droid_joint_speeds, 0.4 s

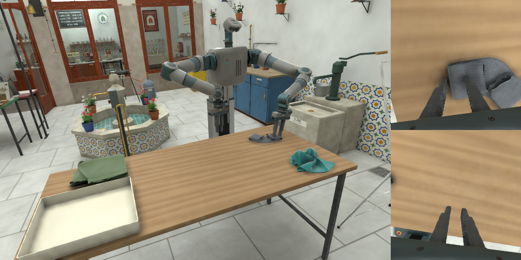R joints 95 57 -122 120 -102 65 -115, 487 -323 118, 0 1 -100, 0 -100 -1, 24. L joints 71 29 -100 94 75 -65 69, 583 89 27, 0 -15 -99, 1 -99 15, 40. Torso joints 787. Base. Camera 1775 -960 728, -87 31 -39, 37 93 -7

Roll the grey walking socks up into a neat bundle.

[0.00, 0.00, 0.00, 0.00, 0.00, 0.00, 0.00, 0.81, -0.03, -0.01, 0.00, -0.03, -0.02, 0.02, -0.02, 0.69, 0.000, 0.000, 0.000, 0.000]
